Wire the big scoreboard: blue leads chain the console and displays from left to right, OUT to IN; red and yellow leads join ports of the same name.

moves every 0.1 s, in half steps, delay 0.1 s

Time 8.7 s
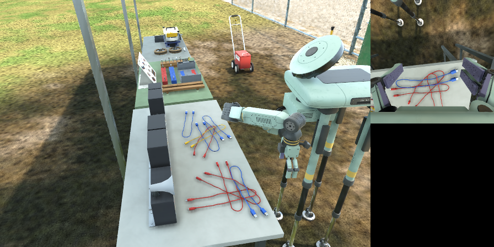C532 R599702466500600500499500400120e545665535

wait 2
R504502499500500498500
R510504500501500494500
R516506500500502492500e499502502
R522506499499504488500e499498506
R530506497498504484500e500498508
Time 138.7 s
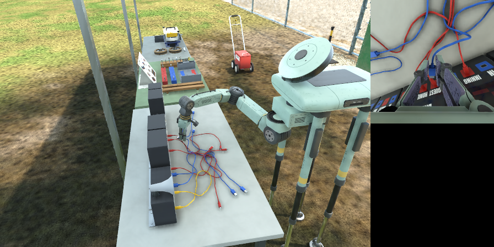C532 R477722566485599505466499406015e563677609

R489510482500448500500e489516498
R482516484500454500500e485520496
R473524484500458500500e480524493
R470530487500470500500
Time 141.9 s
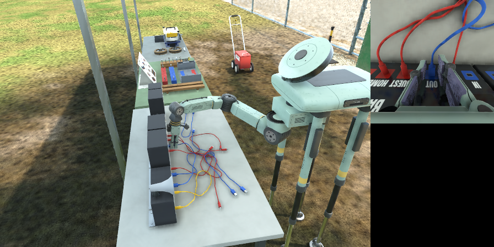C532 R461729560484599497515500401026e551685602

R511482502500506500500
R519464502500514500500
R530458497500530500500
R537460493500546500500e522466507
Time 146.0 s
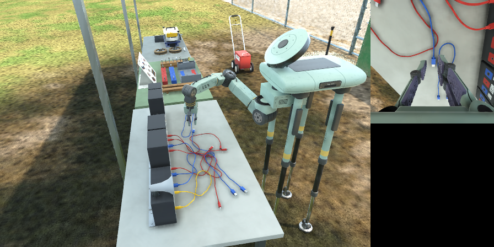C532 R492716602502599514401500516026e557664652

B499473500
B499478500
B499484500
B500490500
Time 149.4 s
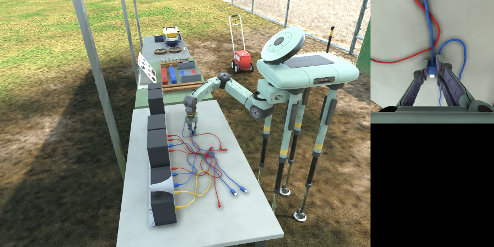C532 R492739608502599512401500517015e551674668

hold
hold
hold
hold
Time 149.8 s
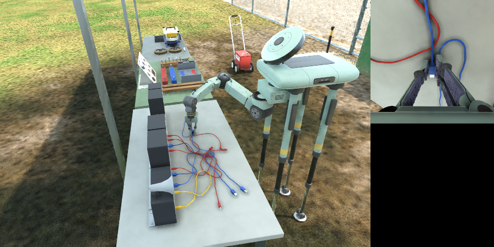C532 R492739608502599512401500517015e551674668

R496484501500492500500
R490464502500484500500
R482440509500472500500
R475430514500460500500e504476493
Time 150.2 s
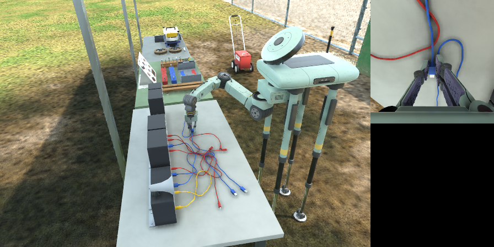C532 R491735609501599512401500511015e552673668

R470436522500450500500
R471454524502444500500
R471476526502442500500
R472490527500442502500e504512509
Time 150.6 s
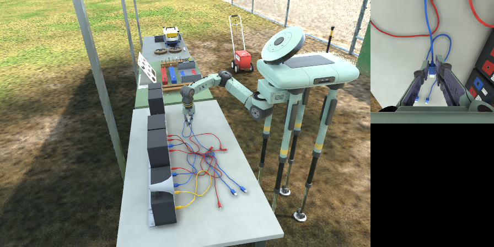C532 R486723612497599512403500477015e552671667

R472496529500442502500e507516513
R474500529500442502500e507518513
R476502527502442500500e505520511
R476502527502440500500e505520511
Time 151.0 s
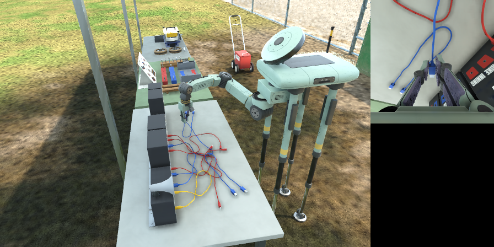C532 R480721618492599510421500439015e553674669

R477500526500442502500e505520511
R477502526500442502500e505520511
R477502524500444502500e502518508
R477502522500444500500e499518504
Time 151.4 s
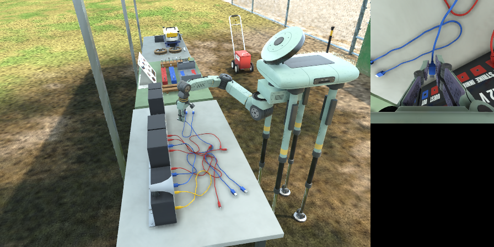C532 R475721624488599506454500411015e554679672

R474504521500446500500e497518503
R471510517500450502500e492518500
R466516512500454502500
R461522509500458502500
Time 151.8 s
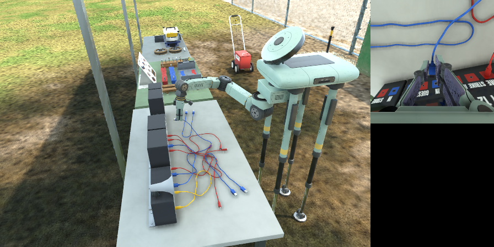C532 R469722628486599501491500400015e553682672

R462526505500472500500
R467524502502484501500
R481514498
R494506499
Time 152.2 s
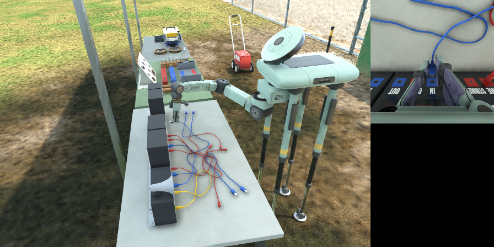C532 R462727630486599498513500401015e549687670

R500500500500500500500
hold
hold
R494500499
R485500497
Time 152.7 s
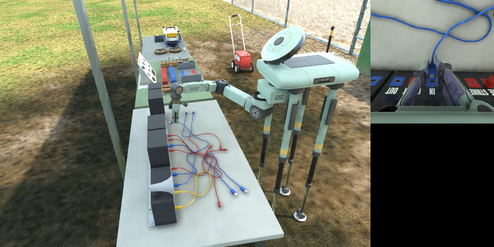C532 R461728630486599498514500401015e548687670

R481500496
R483500498
R485500497
R485500497499500502500
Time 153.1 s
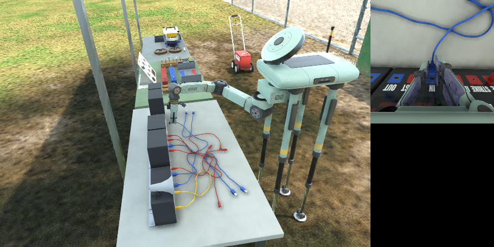C532 R457728629486599498514500401015e546687667

R485500499499500504500e497496497
R485498499499500506500e502494500
R483498498498500509500
R479498497498500511500
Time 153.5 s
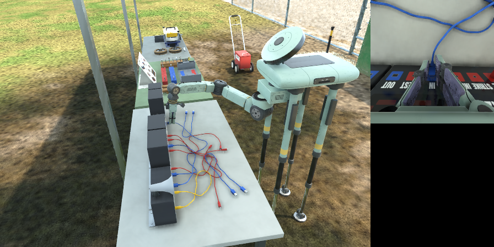C532 R455728629485599498514500401015e545687666

R477498497498500511500
R475498498
R475500498
R483500498500500508500
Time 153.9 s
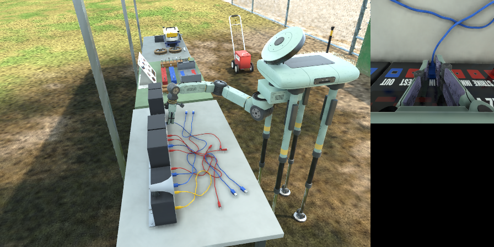C532 R453728629482598497514500401015e544688666

hold
hold
R492500500499500504500
R498500500500500500511
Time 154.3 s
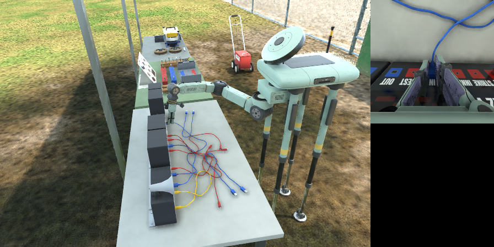C532 R453728629482598497514500401015e544688666

R500500502
hold
hold
R502498500
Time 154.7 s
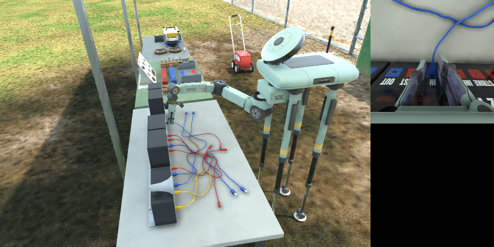C532 R453728629483598497514500401026e544688666

R509486504500508500500
R519472510500518500500
R527468524500532500500
R530476538500546500500e527478518
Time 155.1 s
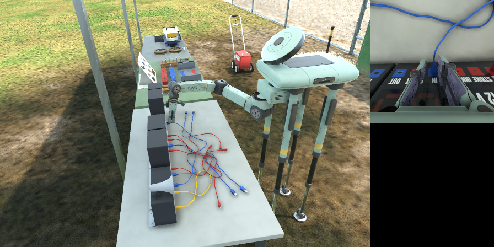C532 R456724630482598499506500400026e546686667

R529488544500554498500e529476518
R529496551500560498500e529482518
R527502551500560498500e527490516
R527502553500560498500e524492515
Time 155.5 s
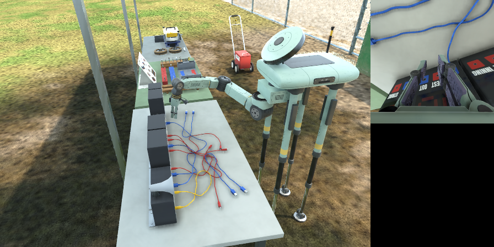C532 R462722640483598506466500406026e552682671

R528504555500562498500e524492515
R528506555500560498500e524494515
R528506557500560498500e524492513
R529506559500560498500
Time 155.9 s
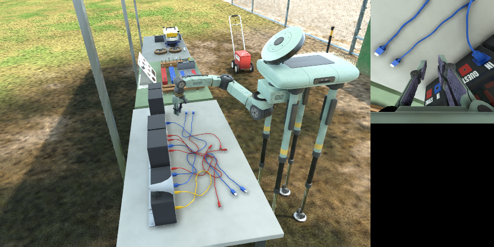C532 R468723652488599511428500430026e558681675

R529506559500558500500
R529508561500558500500
R530512556500556498500e521498511
R527518553500554498500e521502511
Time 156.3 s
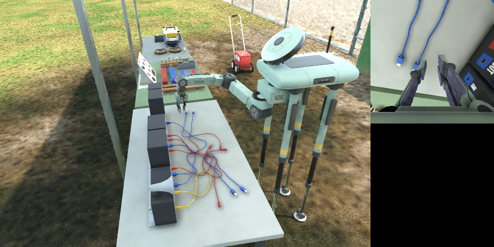C532 R474725665495599515405500467026e563680678

R523524546500548500500e519506512
R522528540500540500500e515510511
R518528531500534500500e514510509
R511524522498524500500
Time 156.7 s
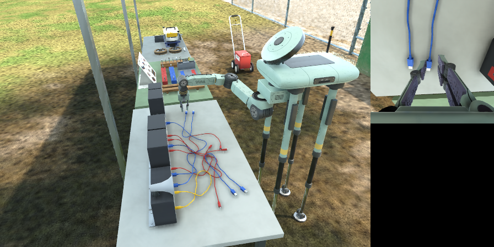C532 R479730674500599515400500500026e567681680

R507514511500512500500
R503504503500504500500
hold
hold
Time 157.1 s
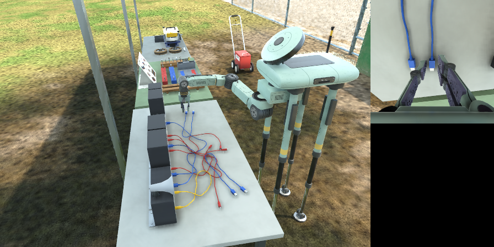C532 R480732676501599515400500509026e568683681

R500520500
R500538500
R500540500
R500528500
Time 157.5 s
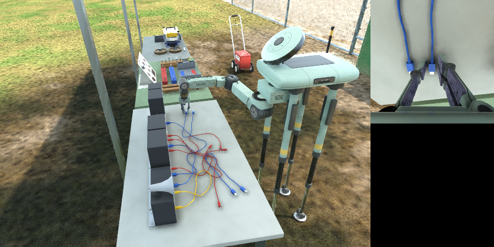C532 R480737676501599515400500509026e568685682

R502516500
hold
hold
R500504500500500498474
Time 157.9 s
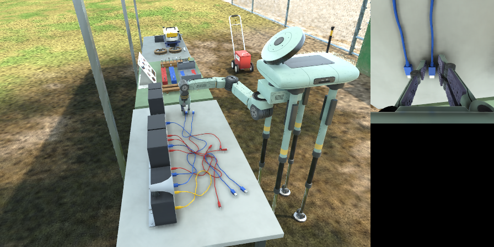C532 R480739676501599515400499509026e569687682

hold
hold
hold
hold
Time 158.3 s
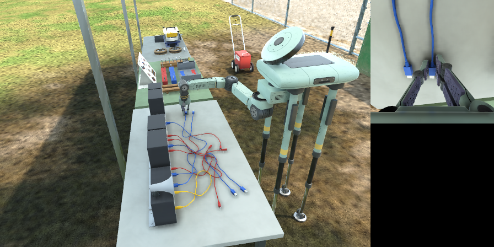C532 R480740676501599514400499509015e568687682

hold
hold
hold
hold
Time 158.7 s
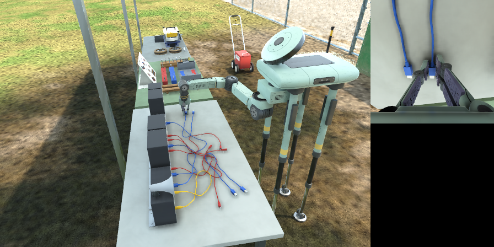C532 R480740676501599514400500509015e568687682

hold
R497484497500492500500
R494460491502484500500e496474493
R486432485502470500500e488462486
R480420476500456500500e484460483
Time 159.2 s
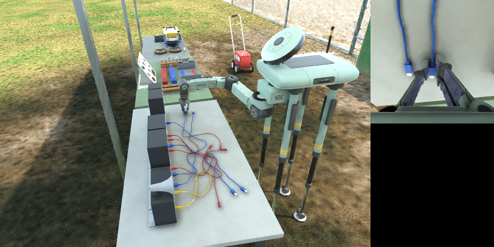C532 R480736675500599515400500503015e568685682

R477432473500446500500e484472485
R478452470500440500500e485484489
R481478472500438500500e490496494
R481494472500438500500e493504498
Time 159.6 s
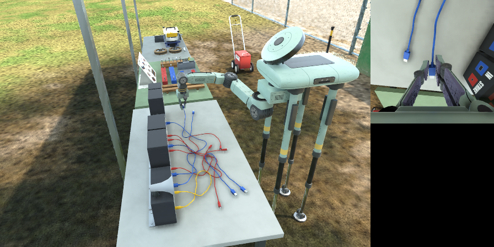C532 R475722670495599514406500467015e565679679

R483500473500438500500e494510499
R484502475500438500500e496510501
R486502475500438502500
R486502475500438502500
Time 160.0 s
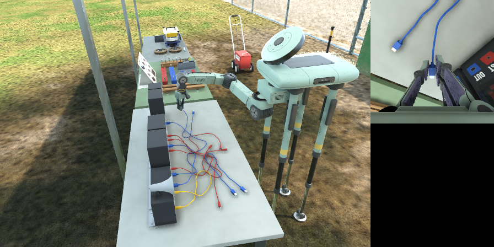C532 R472721664489599511430500428015e564680678

R486502477500438500500
R484502477500438500500e489510497
R482504478500442500500e488506495
R480508478500446500500
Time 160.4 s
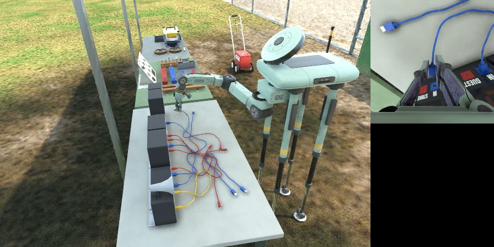C532 R468722659485599505469500405015e562683678

R472518480500450500500
R465528482500456502500
R462530487500470502500
R467528492500482500500
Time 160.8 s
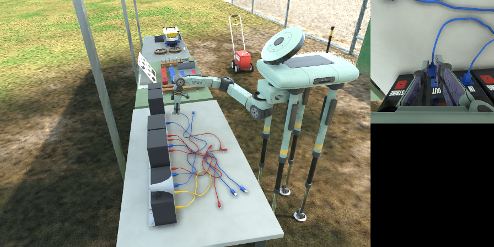C532 R463725655484599499505500400015e557687676

R481518496500492500500
R494506499
hold
hold
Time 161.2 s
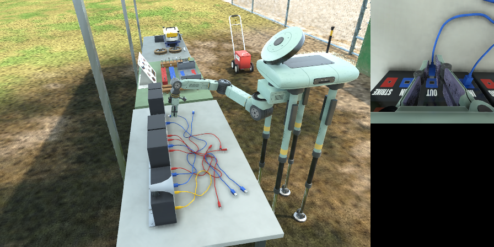C532 R458729653484599498514500401015e554689674

R492500500
R485500497
R483500496
R483500496
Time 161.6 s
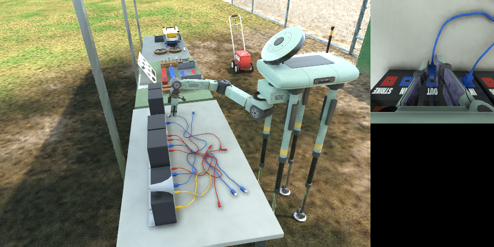C532 R457729653484599498514500401015e552689673

R483498498e487492489
R485498497500500502500e492490492
R485498499501500504500
R485500499499500504500
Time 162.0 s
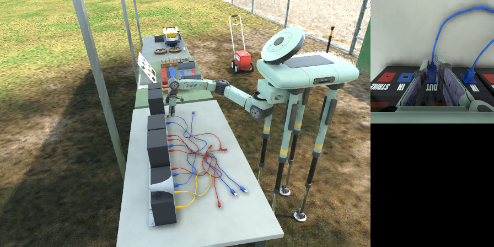C532 R453729653484599498514500401015e549688671

R481500498499500504500
R481498498499500506500
R477498497
R472498496500500508500
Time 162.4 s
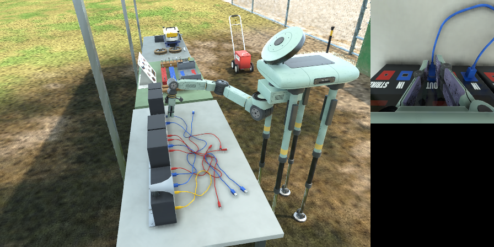C532 R452729653484599497514500401015e548689670

hold
R481500498
hold
hold
R492500500499500504500
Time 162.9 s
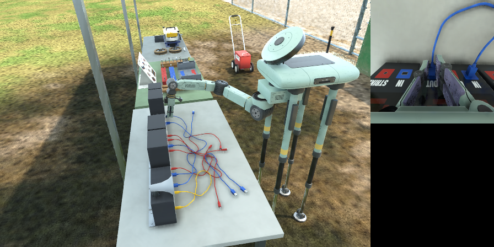C532 R450729652484599497514500401015e547689669

R498500500500500500511
R500500502
hold
hold
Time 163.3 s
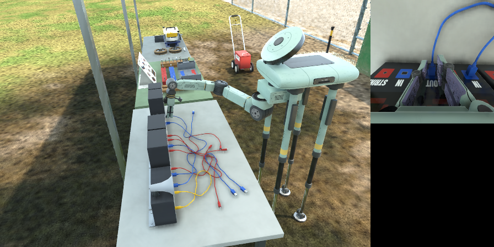C532 R450729652484599497514500401021e547689669

R502498501
R511484502500506500500
R522470505500516500500
R534466512500532500500
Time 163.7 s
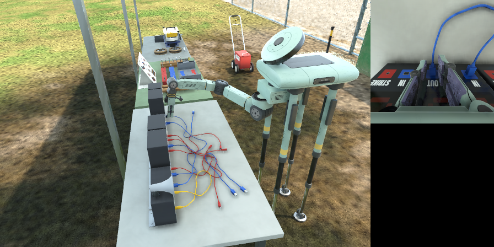C532 R452727653484599498511500401026e548688669

R539474517500546500500e534476521
R544484522500554498500e538478522
R544494522500558498500e536484520
R545502524500560498500e531492519
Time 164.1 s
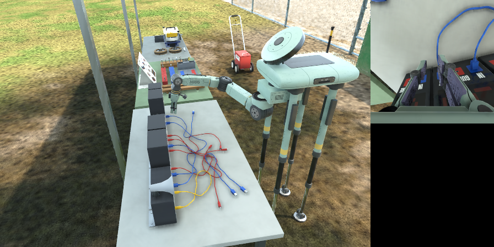C532 R461722657484599504477500403026e555684674

R545504524500562498500e533492519
R545504524500562498500e533492517
R545504524500560500500e535492516
R548506528500560498500e537492516
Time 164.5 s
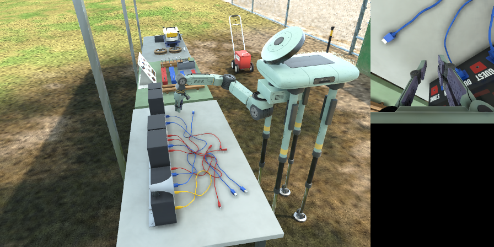C532 R469722661487599509441500419026e562682678

R550506527498560499500e537494516
R552506527498562499500e534494514
R552508527500560498500e534498514
R550512527500556498500e532498513
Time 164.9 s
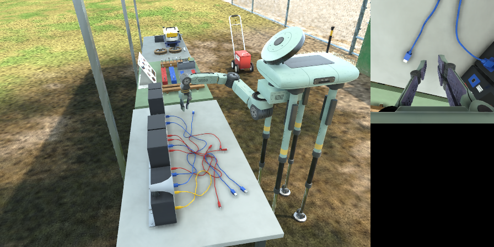C532 R481724668493599514410500457026e570681681

R545518524500552500500e534500512
R543524523500548500500e532506513
R538528520500544498500e530508511
R530528515498534499500e521510509
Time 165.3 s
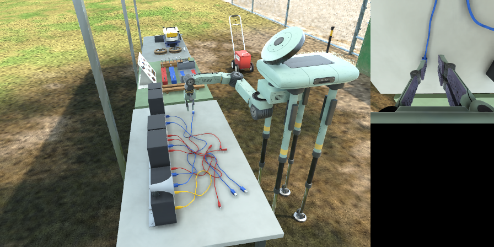C532 R490728673499599515400500493026e577681684

R521524511500524500500e516508506
R512514505500512500500
R502504501500504500500
hold
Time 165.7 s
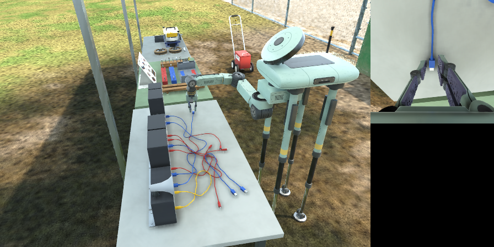C532 R494732675501599515400500508026e581682686

hold
R500518500
R502536500500502500500
R502542500
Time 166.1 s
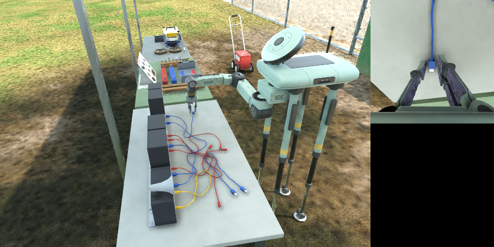C532 R494735675501599515400500509026e581683686

R500532500
R500516500
hold
R500504500500500498474
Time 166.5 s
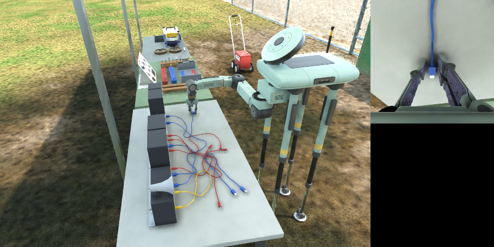C532 R494739675501599515400499510026e581687687

hold
hold
hold
hold
